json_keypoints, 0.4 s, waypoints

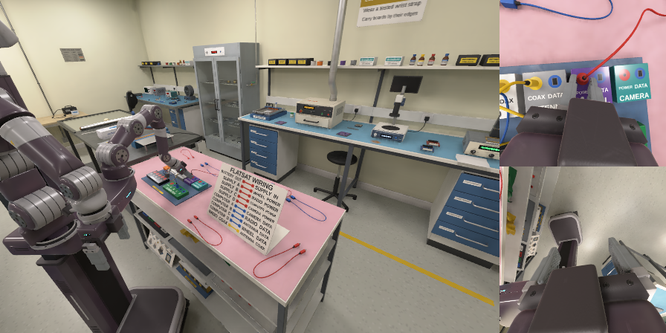R 309 -273 298, 0 0 -100, 0 -100 0, 94. L 268 552 52, 49 31 -82, 55 -83 1, 25. Base. Camera 715 -680 773, -2 88 -47, 100 1 -3
{"right": {"points": [308.9, -272.8, 418.1, 308.8, -215.9, 298.1, 308.8, -329.9, 298.2]}, "left": {"points": [209.3, 515.3, 150.1, 280.0, 533.8, 52.3, 255.4, 570.9, 51.8]}, "base": [0.0, 0.0, 0.000]}

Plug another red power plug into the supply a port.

{"right": {"points": [309.1, -272.9, 418.0, 308.9, -215.8, 298.0, 308.9, -329.8, 297.9]}, "left": {"points": [159.5, 482.4, 262.4, 230.0, 500.7, 164.5, 205.5, 537.9, 163.9]}, "base": [0.2, -0.1, 0.000]}
